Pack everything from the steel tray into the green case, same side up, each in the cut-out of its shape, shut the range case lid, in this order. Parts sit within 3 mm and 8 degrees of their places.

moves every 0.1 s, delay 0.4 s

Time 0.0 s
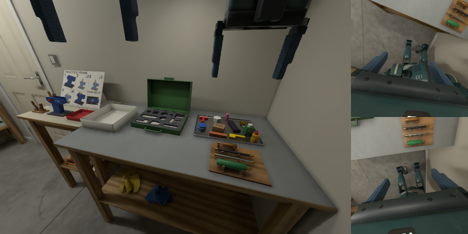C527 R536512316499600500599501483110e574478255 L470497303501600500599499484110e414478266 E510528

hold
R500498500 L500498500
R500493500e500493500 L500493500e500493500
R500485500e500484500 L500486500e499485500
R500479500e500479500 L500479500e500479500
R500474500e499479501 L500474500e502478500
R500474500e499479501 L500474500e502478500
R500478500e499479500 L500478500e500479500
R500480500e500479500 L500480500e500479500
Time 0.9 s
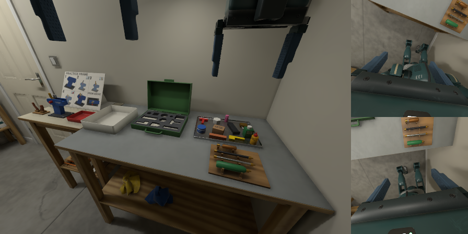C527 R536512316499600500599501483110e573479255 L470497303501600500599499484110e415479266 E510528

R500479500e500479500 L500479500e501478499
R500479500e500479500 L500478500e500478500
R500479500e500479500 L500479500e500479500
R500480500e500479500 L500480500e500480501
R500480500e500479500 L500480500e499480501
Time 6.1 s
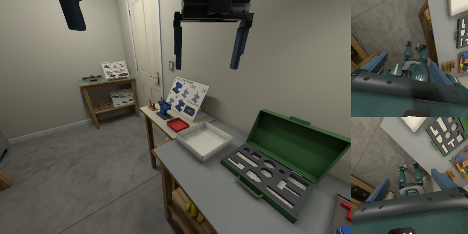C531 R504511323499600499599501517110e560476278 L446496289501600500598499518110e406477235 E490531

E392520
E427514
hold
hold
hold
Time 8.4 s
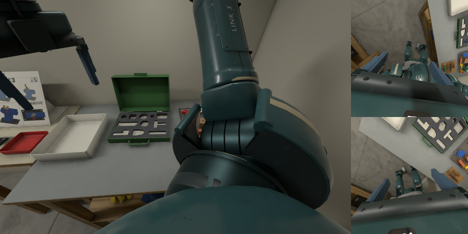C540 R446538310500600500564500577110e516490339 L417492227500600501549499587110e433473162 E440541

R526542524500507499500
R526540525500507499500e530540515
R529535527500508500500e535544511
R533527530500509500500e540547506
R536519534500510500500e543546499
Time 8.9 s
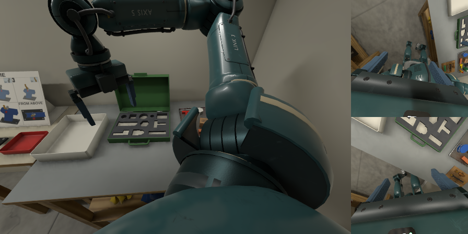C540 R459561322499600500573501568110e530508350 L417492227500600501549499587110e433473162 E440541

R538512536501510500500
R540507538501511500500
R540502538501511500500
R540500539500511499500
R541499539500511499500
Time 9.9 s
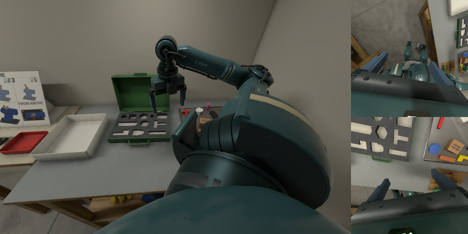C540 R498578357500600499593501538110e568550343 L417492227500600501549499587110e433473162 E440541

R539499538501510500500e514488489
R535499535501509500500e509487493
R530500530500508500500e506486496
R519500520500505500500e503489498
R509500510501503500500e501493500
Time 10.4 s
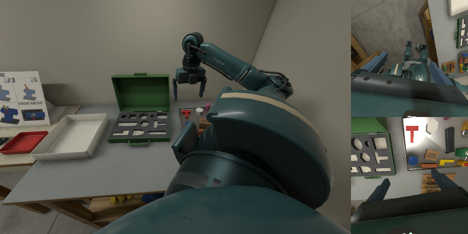C540 R519578377500600499598500518110e577548336 L417492227500600501549499587110e433473162 E440541

R502499504501501500500
hold
hold
hold
R499499499
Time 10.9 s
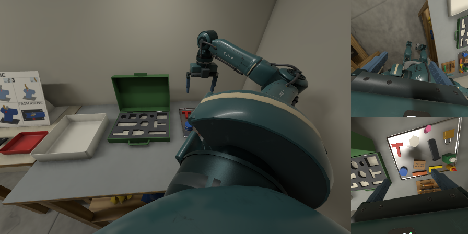C540 R531578387500600500600500507110e579543334 L417492227500600501549499587110e433473162 E440541

R500499499500502500497
R501501497500507500500e505492496
R503505494500513500478
R505513490500520500500
R506520487500526501460
R507524486500528501464
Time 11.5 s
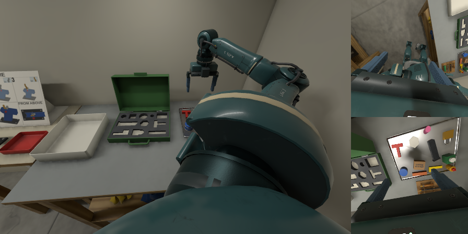C540 R531577387500600500600500507107e579543334 L417492227500600501549499587110e433473162 E440541

R508524486500529500460
R508524486499529500464
R507525486499529500472e509502486
R507525487500529501500e509503487
R506524487500529501500e508503487
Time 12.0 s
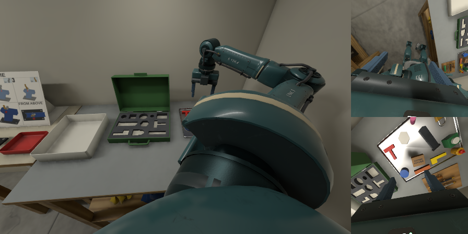C540 R534586381500600500594500465067e585541327 L417492227500600501549499587110e433473162 E440541

R507524486500530500500e507503488
R507524486500529500500e506502489
R507525486500529501500e507502487
R507525486500529501500e507502487
R507524487500528500500e505503490
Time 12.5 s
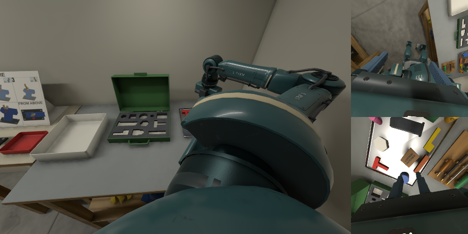C540 R538599374500600500562500422034e590542320 L417492227500600501549499587110e433473162 E440541

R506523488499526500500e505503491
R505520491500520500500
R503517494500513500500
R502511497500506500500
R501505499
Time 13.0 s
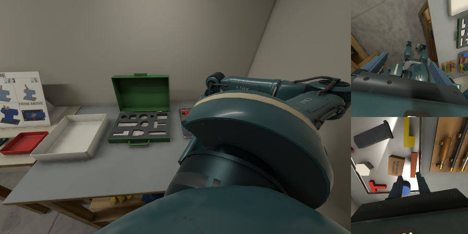C540 R541613367500600500515500401034e593544315 L417493227500600501549499587110e433473161 E440541

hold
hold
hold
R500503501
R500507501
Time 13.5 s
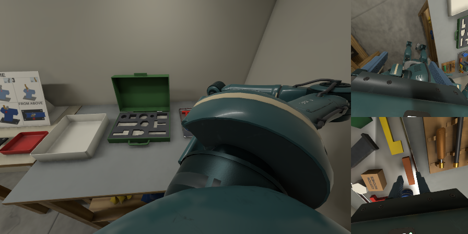C540 R543619365500600500498500400034e593544314 L417492227500600501549499587110e433473162 E440541

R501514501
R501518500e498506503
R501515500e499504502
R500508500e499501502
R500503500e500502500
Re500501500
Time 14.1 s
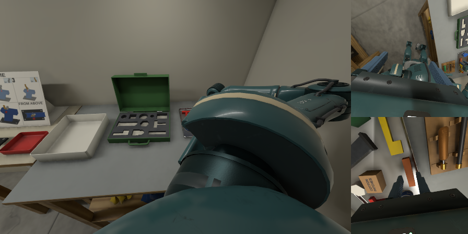C540 R543623365500600500499500400034e592545315 L417492227500600501549499587110e433473162 E440541

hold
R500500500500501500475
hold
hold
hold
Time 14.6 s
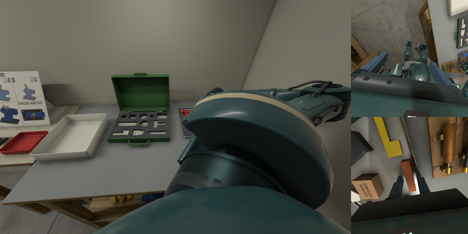C540 R543626365500600500499500400034e592545315 L417492227500600501549499587110e433473162 E440541

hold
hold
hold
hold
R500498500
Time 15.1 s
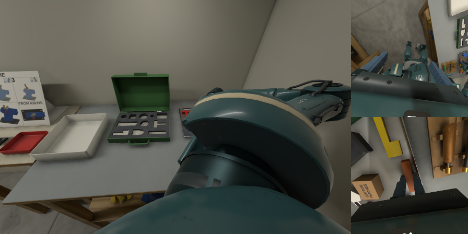C540 R543626365500600500498500400019e592545315 L417492227500600501549499587110e433473162 E440541

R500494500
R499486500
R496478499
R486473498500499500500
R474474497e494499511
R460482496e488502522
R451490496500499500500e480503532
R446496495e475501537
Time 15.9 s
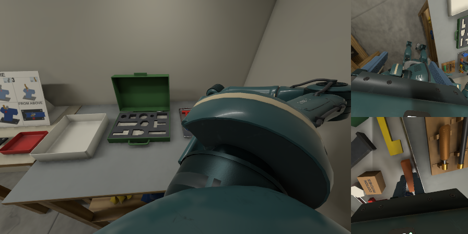C540 R542619365500600500498500400019e592543315 L417492227500600501549499587110e433473162 E440541

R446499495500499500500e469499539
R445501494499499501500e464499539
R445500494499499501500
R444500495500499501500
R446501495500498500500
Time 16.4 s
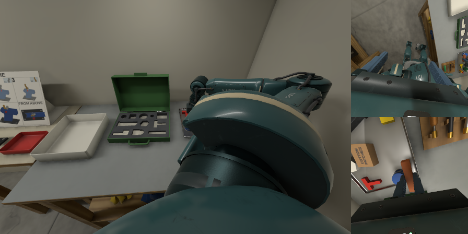C540 R518612363501600500500500400019e581544331 L417492227500600501549499587110e433473162 E440541

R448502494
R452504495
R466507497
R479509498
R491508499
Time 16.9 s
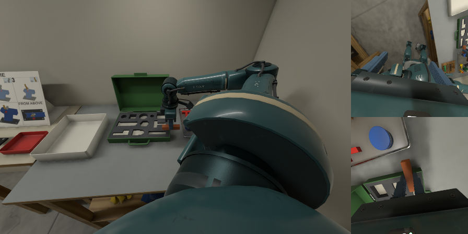C540 R490613360501600500502500400019e558542349 L417492227500600501549499587110e433473162 E440541

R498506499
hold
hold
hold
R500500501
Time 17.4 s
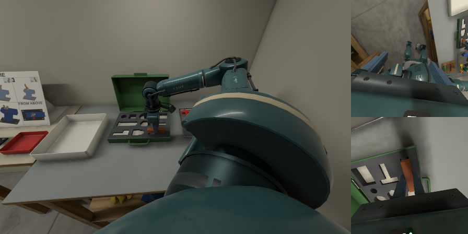C540 R476617359500600500502500400019e548542354 L417492227500600501549499587110e433473162 E440541

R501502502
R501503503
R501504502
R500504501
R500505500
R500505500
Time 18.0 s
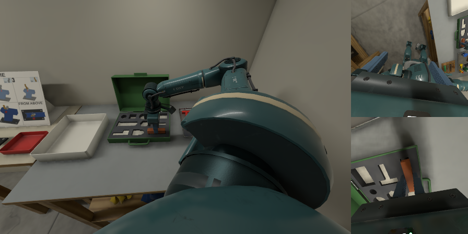C540 R477618360500600500502500400019e548542354 L417492227500600501549499587110e433473162 E440541

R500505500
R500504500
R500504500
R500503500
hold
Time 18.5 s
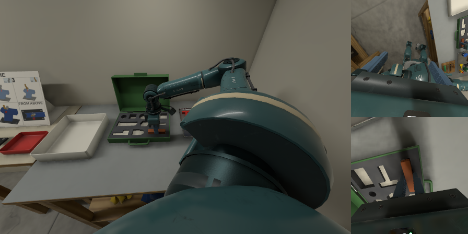C540 R477620360500600500502500400019e547542354 L417492227500600501549499587110e433473162 E440541

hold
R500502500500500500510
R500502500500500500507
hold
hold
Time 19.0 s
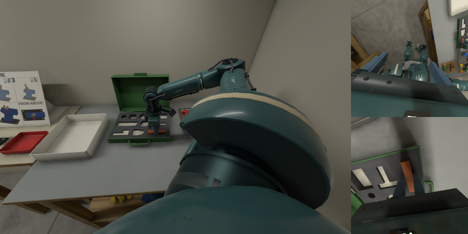C540 R477622360500600500502500400019e547542354 L417492227500600501549499587110e433473162 E440541

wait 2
R500499499
R501495500
R502487501500501500500
R505482503500504500500
R513483507500511501500
R522489512500519500500
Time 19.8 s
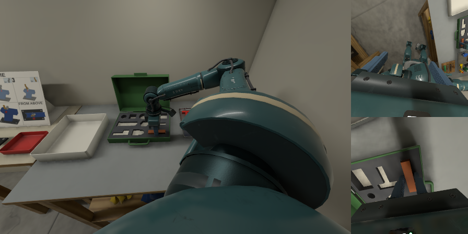C540 R477622360500600500502500400026e547542354 L417492227500600501549499587110e433473162 E440541

R530495517500525500500
R533499519500529500500
R535502520500530500500
R535502521500530500500
R534502523500530500500e520504487 Le499500500
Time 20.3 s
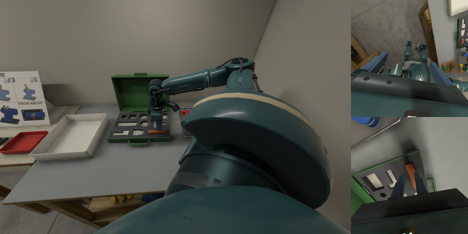C540 R484614364500600500482500402026e556542350 L417492227500600501549499587110e433473162 E440541

R531501525500531500500
R527501529500530500500
R524502532500530500500
R521503535500530500500
R519503536500530500500
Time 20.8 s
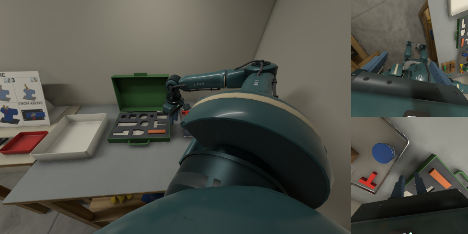C540 R502615375500600500433500426026e568543343 L417492227500600501549499587110e433473162 E440541

R517503536500529500500
R515504533500527500500
R511506525500521500500
R507507518500514499500
R503506509500507499500
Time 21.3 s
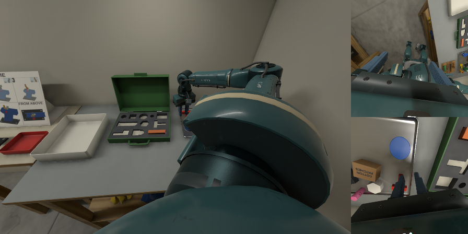C540 R514616392500600500404500472026e567542344 L417492227500600501549499587110e433473162 E440541

R501504503
hold
hold
hold
R500503500
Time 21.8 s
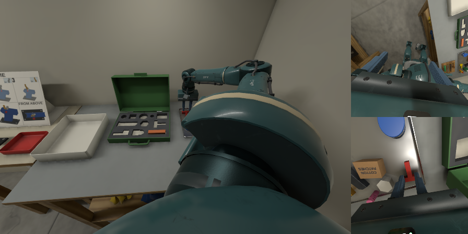C540 R518619402500600499400500500026e563542347 L417492227500600501549499587110e433473161 E440541

R500507500
R500513499
R501517499
R501515499
R500508500
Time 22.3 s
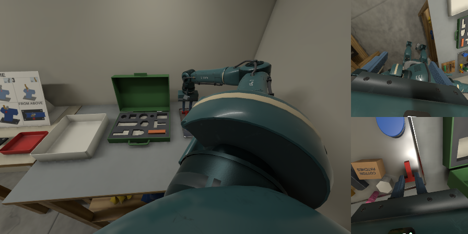C540 R518621402500600500400500500026e562542347 L417492227500600501549499587110e433473162 E440541

R500503500
hold
hold
R500500500500500500481
hold
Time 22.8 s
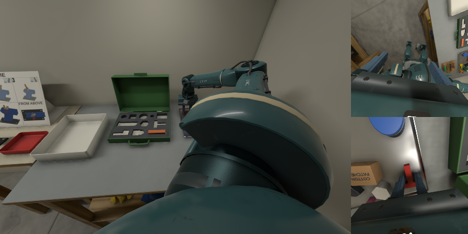C540 R518626402500600500400500500026e561542348 L417492227500600501549499587110e433473162 E440541

hold
hold
hold
hold
hold
hold
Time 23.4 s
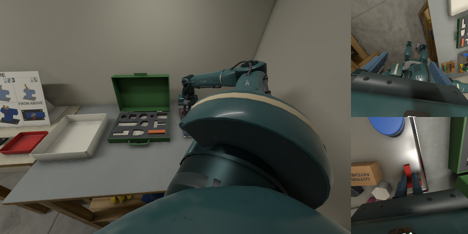C540 R518626402500600500400500500013e561542348 L417492227500600501549499587110e433473162 E440541

R500498500
R500495500
R499487498500498500500
R498479495500495500500
R494476487500488500500
R490478478500481500500e514502491
R486482471500474500500e513504489
R485488467500471500500
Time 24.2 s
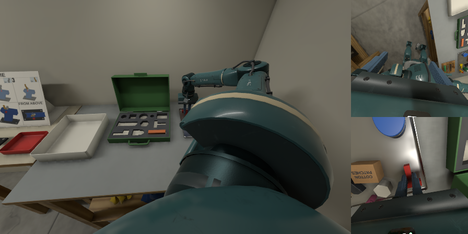C540 R518621401500600500400500497013e563542347 L417492227500600501549499587110e433473162 E440541

R483493465500469500500
R483498466500470500500
R479500470500470500500
R476500474499469500500
R471500482499469500500
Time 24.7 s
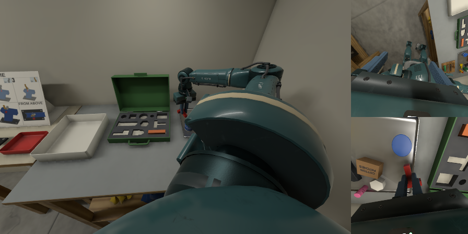C540 R511613386500600500412500453013e569543342 L417492227500600501549499587110e433473162 E440541

R468500491500470500500
R464500498500470500500
R463500502500470500500
R463502503500470500500
R467505503500473500500
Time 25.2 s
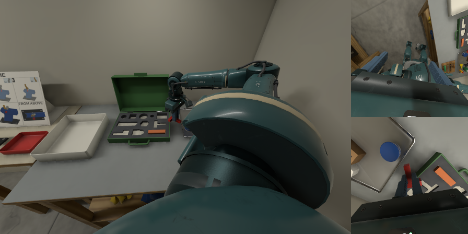C540 R497613375500600500451500413013e564542346 L417492227500600501549499587110e433473162 E440541

R476508503500480501500
R485510502501488501500
R494508500501494500500e491498504
R498506500500498500500
hold
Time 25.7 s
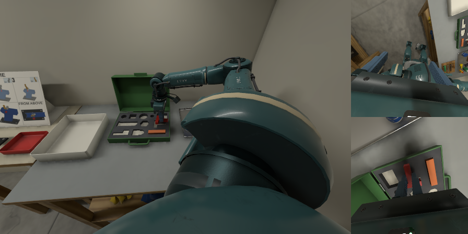C540 R480615376500600500498500400013e548542353 L417492227500600501549499587110e433473162 E440541

R500501500
hold
hold
R500501500
R501503500
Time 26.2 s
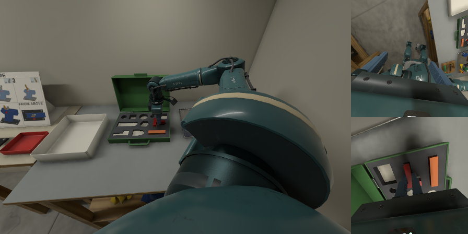C540 R478618376500600500503500400013e546542354 L417493227500600501549499587110e433473161 E440541

R501504500
R501504500
R500505500
R500505500
R500505500
R500504501
R500503500
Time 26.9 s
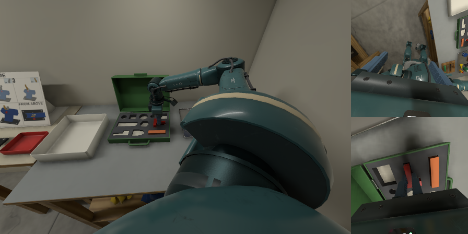C540 R479620376500600500503500400013e546542354 L417493227500600501549499587110e433473161 E440541

hold
hold
hold
R500501500500500500510
R500501500500500500507
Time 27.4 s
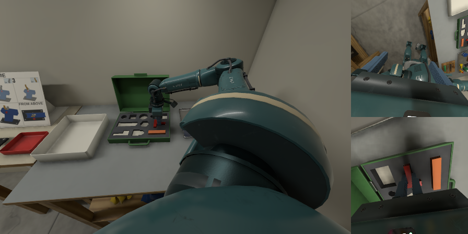C540 R478622377500600500503500400013e545542354 L417493227500600501549499587110e433473161 E440541

hold
hold
hold
hold
R500497500
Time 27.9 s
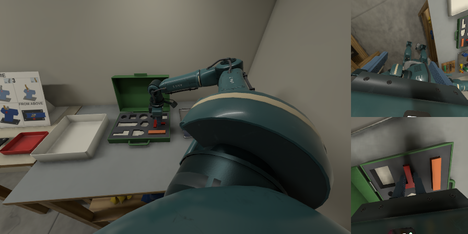C540 R479622376500600500503500400020e545542354 L417493227500600501549499587110e433473161 E440541

R501494501
R504488501500502500500
R509483502500504500503
R520485504500508500500
R533491506500513500507
R542496507500517500500
R546499508500519500511e535503482
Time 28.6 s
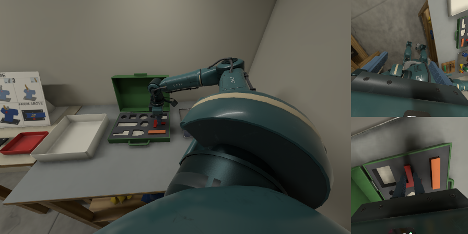C540 R480619377500600500501500400021e548542354 L417493227500600501549499587110e433473161 E440541

R548501509500520500500e534505479
R549501510500521500512e532506478
R547501512500520500500
R547502514499520500504
R547502516499520500500
